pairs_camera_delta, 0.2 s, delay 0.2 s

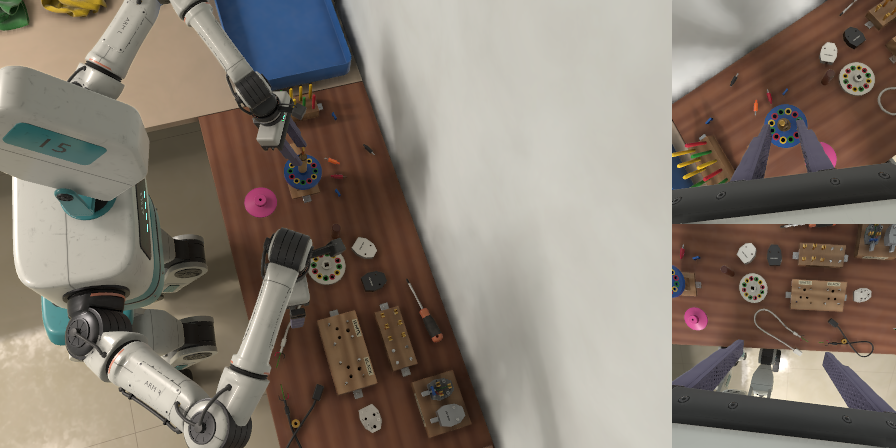R -91 134 1233, -6 36 93, 19 92 -34, 128. L -93 -176 1496, 31 40 86, -18 91 -36, 41. Base. Camera 1514, 6 -36 -93

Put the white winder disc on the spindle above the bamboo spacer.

R: position x=+0 y=+0 z=+0 | L: position x=-3 y=-11 z=-88 rotation rx=-0.4 ry=+1.9 rz=+4.9 grip=+9 | base forward=+0 left=+0 turn_left=+0.0
